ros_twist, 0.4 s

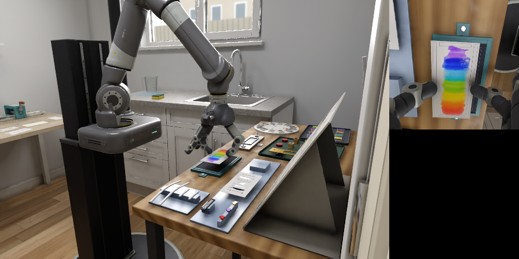R 461 85 53, 1 0 -100, -100 -1 -1, 53, tips 0 -39 164, 30 108 170, 0 37 167, -30 108 170. Camera 864 -718 379, -51 82 -26, 85 52 -2

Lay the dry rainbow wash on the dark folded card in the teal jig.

twist: {linear: {x: -0.025, y: -0.007, z: -0.045}, angular: {x: 0.00, y: 0.00, z: 0.00}}
gripper: {position: 0.038}
thumb: {thumb_x: 0.000, thumb_y: 0.000, thumb_z: 0.000}
index: {index_x: 0.000, index_y: 0.000, index_z: 0.000}
middle: {middle_x: 0.000, middle_y: 0.000, middle_z: 0.000}
ring: {ring_x: 0.000, ring_y: 0.000, ring_z: 0.000}
